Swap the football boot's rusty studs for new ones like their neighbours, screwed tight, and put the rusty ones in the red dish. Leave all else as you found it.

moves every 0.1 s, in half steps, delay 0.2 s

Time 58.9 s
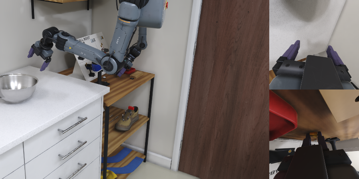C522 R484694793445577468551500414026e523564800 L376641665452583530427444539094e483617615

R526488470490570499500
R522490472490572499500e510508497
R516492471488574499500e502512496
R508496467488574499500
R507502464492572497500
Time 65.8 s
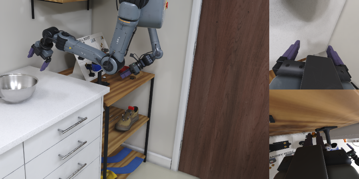C522 R492687767419557486510491401017e531577794 L376641665452583530427444539094e483617615

R512422441423552482500
R510422439421554480500
R502426444423554480500
R492430449423554478500
R481438457423556478500
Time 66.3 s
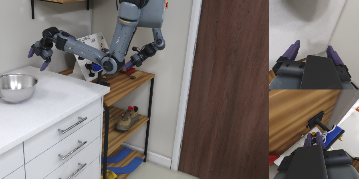C522 R494667752423562483462434435017e534561800 L376641665452583530427444539094e483617615

R469444462425558479500
R456452469425558477500
R444456476426558475500
R433464483426560475500
R425470487428560473500
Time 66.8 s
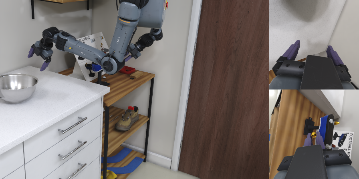C522 R486651741427565479432429519017e535548803 L376641665452583530427444539094e483617615

R420472490430560473500
R420474494434558473500
R432480493443550478500
R448490494457538483500
R466506496475522488500
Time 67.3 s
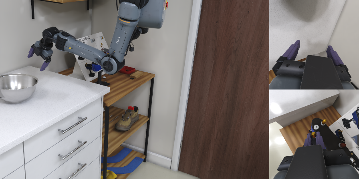C522 R465643738431568476452482586017e533542804 L376641665452583530427444539094e483617615

R478518496488510495500
R486524497496506498500
R492522495498502500500
R496514498500500500500
hold
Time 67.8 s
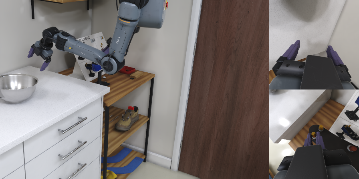C522 R458647736433569475465500594017e530547804 L376641665452583530427444539094e483617615

hold
hold
R502504500
R502506500
R502506500
R500506500
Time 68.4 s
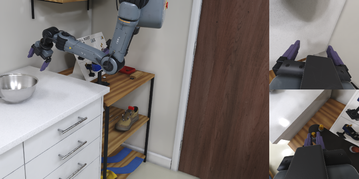C522 R458648736433569475465500594017e530548804 L376641665452583530427444539094e483617615

R500506500
R500504500
R500502500
R500502500
hold
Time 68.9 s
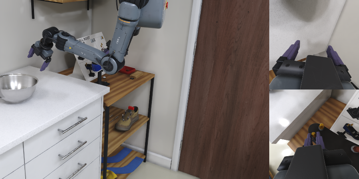C522 R458650736433569475465500594017e529549803 L376641665452583530427444539094e483617615

hold
R500500502500500500510
hold
hold
hold
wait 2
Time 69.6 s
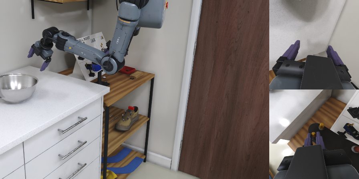C522 R458650736433569474465501594027e529549803 L376641665452583530427444539094e483617615

R500498498506496496500
R498492498517488491500
R496492498525478484500
R498496498532468474500
R500498498538462471500
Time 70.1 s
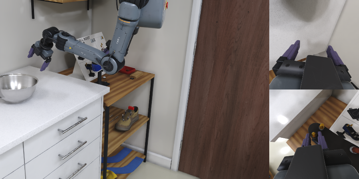C522 R458649736438575476459494591027e529547804 L376641665452583530427444539094e483617615

R500498500538458471500
R498498500534456470500e440530500
R498498502534446472500
R498498504536428475500
R502500502533414480500e419532484
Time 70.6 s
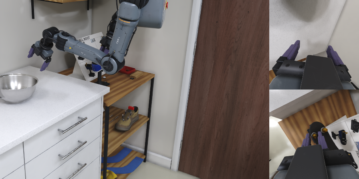C522 R457648735466593486425482563027e517552803 L376641665452583530427444539094e483617615

R500500500529404486500
R500502502525398492500
R500504500520396495500e466504494
R502504500516396499500
R500502498514396501500
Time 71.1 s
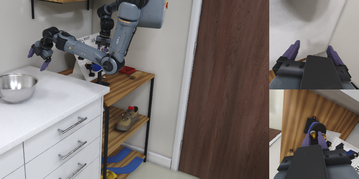C522 R457648736486599495404485477027e502557800 L376641665452583530427444539094e483617615

R502502498514394499500
R500502500514394499500e480498497
R498504500512394501500
R500504500510394499500
R502502500510394499500
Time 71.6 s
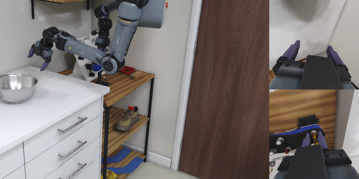C522 R457649736491600497469494405027e498557799 L376641665452583530427444539094e483617615

R500502500508394499500
R500504500508394499500e484496497
R500502500508394499500
R500502500506394498500
R500502500504394496500
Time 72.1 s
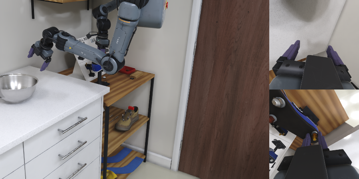C522 R457650736495600498564502423027e494557798 L376641665452583530427444539094e483617615

R500502500504396496500
R500502500504398496500
R500502500504412496500e484496497
R500502500502436498500
R498502500500460500500
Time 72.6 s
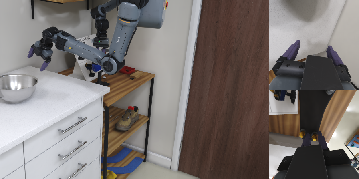C522 R457650736499600500599501511027e490557797 L376641665452583530427444539094e483617615

hold
hold
R500500500500500500500
hold
hold
R500500500500500500473
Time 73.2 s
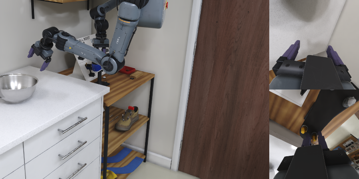C522 R457651736499600500594501535027e490557796 L376641665452583530427444539094e483617615

hold
hold
hold
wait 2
R500498500500526500500
R500500500500570500500
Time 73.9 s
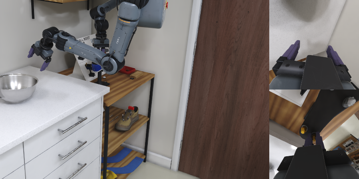C522 R457651736500600500593500536015e490557796 L376641665452583530427444539094e483617615

R500500500500600500500
R500500500500610500500
R500500500500612500500e500500500
R500500500500612500500
R500500500500610500500
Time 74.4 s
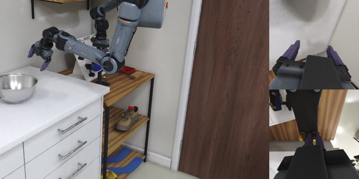C522 R457651736500600500587500450015e491558796 L376641665452583530427444539094e483617615

R498500500500610500500
R498500500500610500500
R498500500500612500500e498496502
R498500502500612500500e492486501
R498500502500610500500
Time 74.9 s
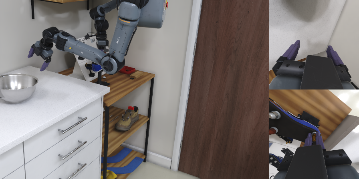C522 R458651736500600500499500400015e491559796 L376641665452583530427444539094e483617615

R498500502500610500500
R498500502500612500500
R500500502500612500500e502500500
R500500502500610500500
R500500502500610500500
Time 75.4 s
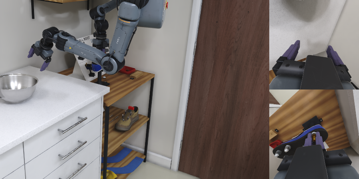C522 R457651735500600500412500452015e491559796 L376641665452583530427444539094e483617615

R500500502500612500500e494490500
R500500502500612500500
R500500502500610500500
R500500502502610500500
R500500502500610498500e498502498
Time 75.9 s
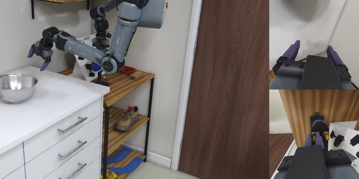C522 R457651735500600500415500553015e491558796 L376641665452583530427444539094e483617615

R500500502500612500500
R502500502502612500500
R502500502500610498500
R502500502500610500500
R502500500500586500500
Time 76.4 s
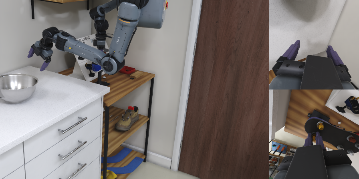C522 R457651736500600500504500600015e491560796 L376641665452583530427444539094e483617615

R502500500500542498500
hold
hold
hold
hold
R502498500500498500512
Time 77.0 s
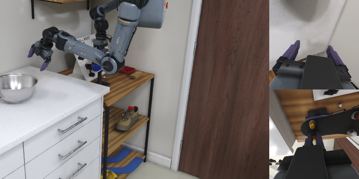C522 R457651736500600500543500590015e492561796 L376641665452583530427444539094e483617615

Re496492500
hold
hold
R500500500
hold
R498500500500474500500
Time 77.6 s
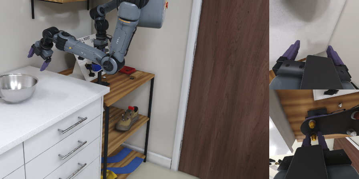C522 R458651736500600500542500591027e491560796 L376641665452583530427444539094e483617615

R500500500500428500500
R500500500500398500500
R500500500500388500500
R500498500500386500500e494492500
R500498500500386500500
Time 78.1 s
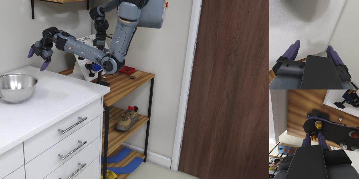C522 R457651736500600500475500597027e491559796 L376641665452583530427444539094e483617615

R500500500500386500500
R500500500500386500500
R498500500500386500500e494492500
R500500500500386500500
R500500502500386500500
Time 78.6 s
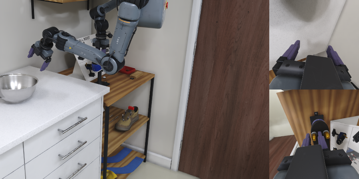C522 R457651736500600500403500523027e490558796 L376641665452583530427444539094e483617615

R500500500500386500500
R500500500500386500500
R500500500500386500500e494488502
R500500500500386500500
R500498500500386500500
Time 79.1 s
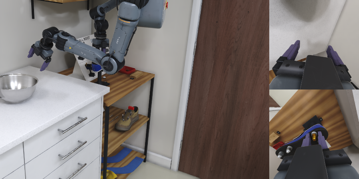C522 R457651736500600500435500424027e489556796 L376641665452583530427444539094e483617615

R502500500500386500500
R500500500500386500500
R500500500500386500500
R500500500498386500500e494490498
R500500500498386500500
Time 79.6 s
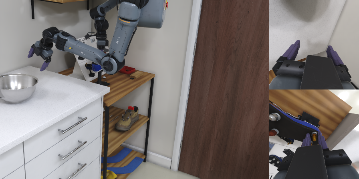C522 R457651736500600500537500407027e488555796 L376641665452583530427444539094e483617615

R500498500500386500500
R500498500500386500500
R500500500500386500500
R500500502500412500473
R500500500500458500500
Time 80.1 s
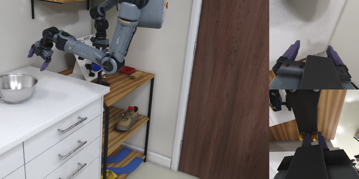C522 R457650736500600500599500490027e488553796 L376641665452583530427444539094e483617615

hold
hold
R500500500500500500500
hold
R500500500500526500500e498496500
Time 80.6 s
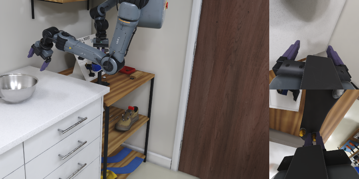C522 R457650736500600500600500509015e488553796 L376641665452583530427444539094e483617615

R500500500500572500500
R500500500500604500500
R500500500500612500500
R500500500500614500500
R500500500500614500500e502502500
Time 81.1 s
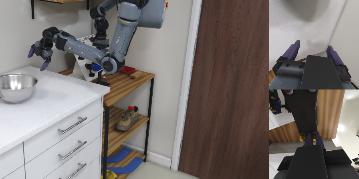C522 R457650736500600500583500444015e488554796 L376641665452583530427444539094e483617615

R500500500500614500500
R500500500500614500500
R500500500500614500500
R498500502500614500500e500502498
R498500502500616500500
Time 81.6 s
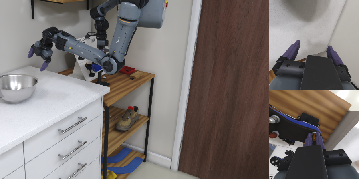C522 R458650736500600500488500401015e489556796 L376641665452583530427444539094e483617615

R500500502502616500500
R500500502502614500500
R500500502500614500500
R500500502500614500500e500500500
R500500502500614498500
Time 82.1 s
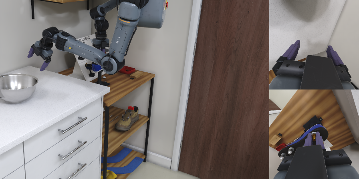C522 R457651735500600500406500465015e490557796 L376641665452583530427444539094e483617615

R500500502500614498500
R500500502500614500500
R500500502500614500500
R500500502500614498500e500502500
R502500502500614498500
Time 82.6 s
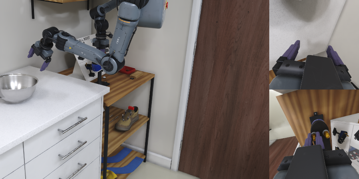C522 R457651735500600500426500567015e491559796 L376641665452583530427444539094e483617615

R502500502500614500500
R502500502500614500500
R502500502500614500500e500502498
R502500500500588500500
R502500500500542500500
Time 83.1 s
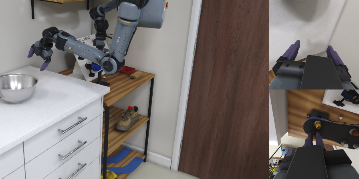C522 R457651736500600500525500597015e491560796 L376641665452583530427444539094e483617615

hold
hold
R502500500500500500512
hold
hold
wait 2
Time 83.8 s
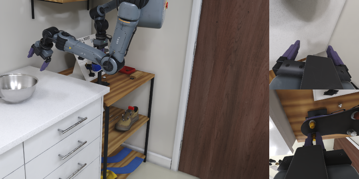C522 R457651736500600500543500590015e491560796 L376641665452583530427444539094e483617615

hold
R498500500500492500500
R498500500500452500500
R500500500500408500500
R500500500500390500500
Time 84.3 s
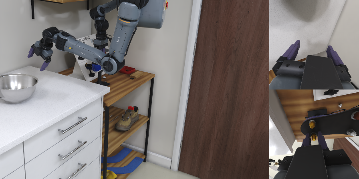C522 R457651736500600500536500593027e491560796 L376641665452583530427444539094e483617615

R500500500500386500500e494490500
R500500500500386500500
R498498500500386500500
R500500500500386500500
R500500500500386500500
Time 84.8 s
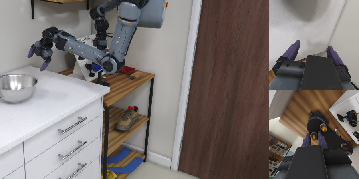C522 R457651736500600500437500577027e491558796 L376641665452583530427444539094e483617615

R500500502500386500500e494490500
R500498500500386500500
R500498500500386500500
R500500500500386500500
R500502500500386500500
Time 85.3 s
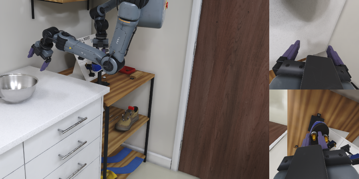C522 R457650736500600500402500479027e490557796 L376641665452583530427444539094e483617615

R500500500500386500500
R500500500500386500500e494492500
R500500500500386500500
R500500500500386500500
R500500500500386500500
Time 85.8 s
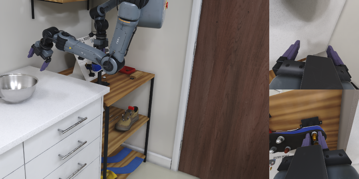C522 R457651736500600500473500404027e489555796 L376641665452583530427444539094e483617615

R500500500500386500500e494490500
R500498500500386500500
R500498500498386500500
R500500500498386498500
R500500500500386500500
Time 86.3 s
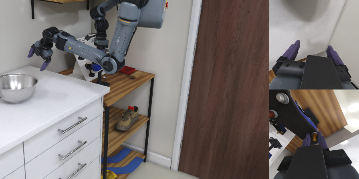C522 R457650736500600500573500431027e488554796 L376641665452583530427444539094e483617615

R500500500500394500473e494492500
R502500500500434500500
R498500500500476500500
hold
hold
